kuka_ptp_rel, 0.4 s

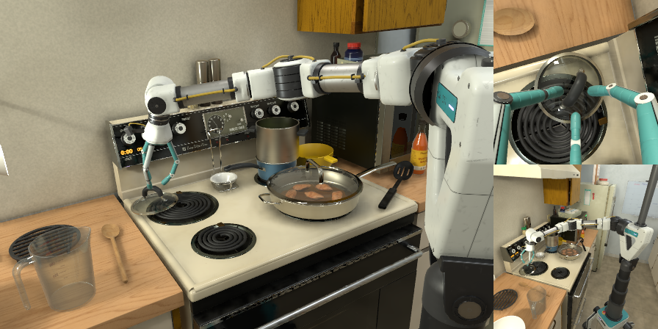R joints 81 43 -88 59 78 -72 111, 758 -464 94, 23 -8 -97, -5 -100 7, 42, tips 0 -27 200, 24 13 200, -24 14 199. Torso joints 483. Base. Camera 201 616 601, 22 -90 -37, -97 -22 -4

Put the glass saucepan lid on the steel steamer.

PTP_REL {A1 -0.60, A2 -1.63, A3 -1.41, A4 -3.16, A5 0.94, A6 1.91, A7 -1.48}
GRIP(11.5)
SET_thumb({thumb_x 0.0, thumb_y 13.7, thumb_z -1.0})
SET_index({index_x -13.0, index_y -7.7, index_z -1.5})
SET_middle({middle_x 12.6, middle_y -7.6, middle_z -1.4})
SET_torso({t1 1.7})
